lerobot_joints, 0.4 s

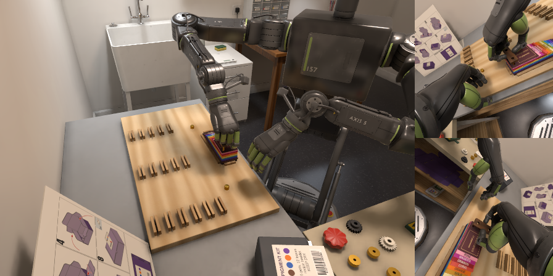R joints 100 69 -113 122 84 -41 5, 410 -205 92, -4 0 -100, 65 76 -2, 7, tips 18 31 107, 18 62 108, 6 45 63, -10 42 56, -22 42 51. L joints 68 18 -78 107 48 -70 52, 430 -89 88, -9 -11 -99, -80 61 0, 35, tips 15 -22 125, 21 -71 125, 4 -72 126, -12 -73 122, -27 -75 109. Torso joints 388. Base. Camera 1046 66 618, -71 -39 -59, -48 88 0
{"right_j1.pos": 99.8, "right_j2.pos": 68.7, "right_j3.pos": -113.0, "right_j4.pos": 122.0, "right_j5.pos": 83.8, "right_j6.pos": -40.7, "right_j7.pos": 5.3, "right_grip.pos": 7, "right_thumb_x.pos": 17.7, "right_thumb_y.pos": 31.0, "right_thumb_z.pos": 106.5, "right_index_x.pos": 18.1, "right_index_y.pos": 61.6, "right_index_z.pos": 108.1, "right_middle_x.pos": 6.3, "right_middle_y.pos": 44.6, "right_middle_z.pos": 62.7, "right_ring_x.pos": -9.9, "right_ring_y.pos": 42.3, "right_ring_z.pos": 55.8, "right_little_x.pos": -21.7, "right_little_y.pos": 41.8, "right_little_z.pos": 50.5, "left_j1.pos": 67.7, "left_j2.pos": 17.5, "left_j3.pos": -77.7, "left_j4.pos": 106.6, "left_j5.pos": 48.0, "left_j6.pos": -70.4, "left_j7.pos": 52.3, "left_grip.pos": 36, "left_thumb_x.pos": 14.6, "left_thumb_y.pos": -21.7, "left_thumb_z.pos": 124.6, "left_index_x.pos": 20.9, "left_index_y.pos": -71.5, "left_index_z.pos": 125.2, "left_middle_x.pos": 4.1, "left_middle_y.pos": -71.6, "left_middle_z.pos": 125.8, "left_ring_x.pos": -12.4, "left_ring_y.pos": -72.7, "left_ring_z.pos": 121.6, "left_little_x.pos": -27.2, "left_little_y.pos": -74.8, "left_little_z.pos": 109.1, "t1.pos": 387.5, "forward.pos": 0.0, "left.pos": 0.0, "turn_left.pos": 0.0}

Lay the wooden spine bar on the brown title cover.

{"right_j1.pos": 98.8, "right_j2.pos": 67.9, "right_j3.pos": -113.4, "right_j4.pos": 121.2, "right_j5.pos": 83.4, "right_j6.pos": -40.8, "right_j7.pos": 5.3, "right_grip.pos": 0, "right_thumb_x.pos": 17.6, "right_thumb_y.pos": 35.1, "right_thumb_z.pos": 103.6, "right_index_x.pos": 19.3, "right_index_y.pos": 54.7, "right_index_z.pos": 104.3, "right_middle_x.pos": 6.3, "right_middle_y.pos": 44.6, "right_middle_z.pos": 62.7, "right_ring_x.pos": -10.0, "right_ring_y.pos": 42.5, "right_ring_z.pos": 55.7, "right_little_x.pos": -21.1, "right_little_y.pos": 41.4, "right_little_z.pos": 50.8, "left_j1.pos": 67.7, "left_j2.pos": 17.5, "left_j3.pos": -77.7, "left_j4.pos": 106.6, "left_j5.pos": 48.0, "left_j6.pos": -70.4, "left_j7.pos": 52.4, "left_grip.pos": 37, "left_thumb_x.pos": 14.7, "left_thumb_y.pos": -21.3, "left_thumb_z.pos": 124.6, "left_index_x.pos": 20.9, "left_index_y.pos": -71.8, "left_index_z.pos": 125.7, "left_middle_x.pos": 4.1, "left_middle_y.pos": -71.5, "left_middle_z.pos": 125.8, "left_ring_x.pos": -12.5, "left_ring_y.pos": -73.0, "left_ring_z.pos": 121.7, "left_little_x.pos": -27.1, "left_little_y.pos": -74.7, "left_little_z.pos": 109.1, "t1.pos": 387.5, "forward.pos": -0.1, "left.pos": -0.1, "turn_left.pos": 0.0}
